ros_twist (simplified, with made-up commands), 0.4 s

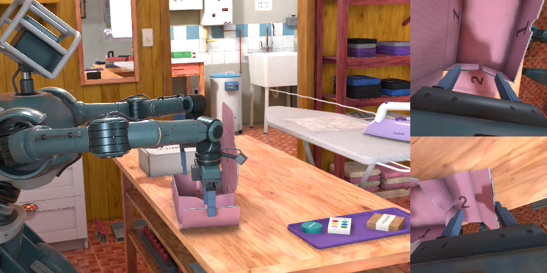R 516 -207 76, 0 9 -100, 5 -99 -9, 70. L 509 122 87, 3 -19 -98, -100 -2 -2, 77. Base. Camera 411 -1720 577, 6 98 -20, 100 -7 -3

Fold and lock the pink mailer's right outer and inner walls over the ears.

right_twist: {linear: {x: 0.003, y: -0.009, z: -0.006}, angular: {x: -0.01, y: -0.01, z: 0.00}}
right_gripper: {position: 0.070}
left_twist: {linear: {x: 0.000, y: 0.000, z: 0.000}, angular: {x: 0.00, y: 0.00, z: 0.00}}
left_gripper: {position: 0.078}
cmd_vel: {linear: {x: 0.000, y: 0.000}, angular: {z: 0.000}}
